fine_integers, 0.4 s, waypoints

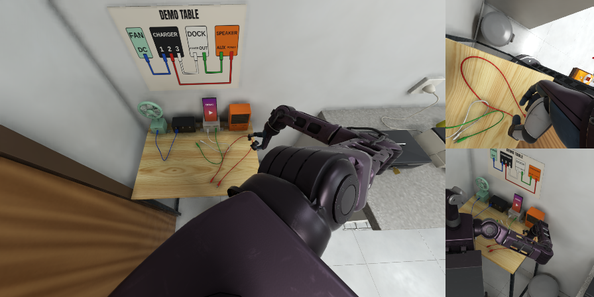R 283 -379 978, 65 58 -49, -63 5 -78, 11, tips 14 23 90, 14 56 92, 5 36 62, -8 34 55, -18 32 50. Base. Head -42 60. Camera 97 -49 1560, 37 -33 -87, -68 -74 0
28327,-37941,97768,-16494,12816,-2254,1111,1435,2266,9032,1444,5631,9160,523,3643,6246,-841,3393,5525,-1803,3248,4982,0,0,0,-7410,10516

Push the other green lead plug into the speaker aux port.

34877,-33018,96573,-19125,10463,1701,1137,1463,2221,9030,1404,5682,9099,521,3628,6185,-843,3391,5532,-1749,3262,4912,13,22,-1,-7387,10506
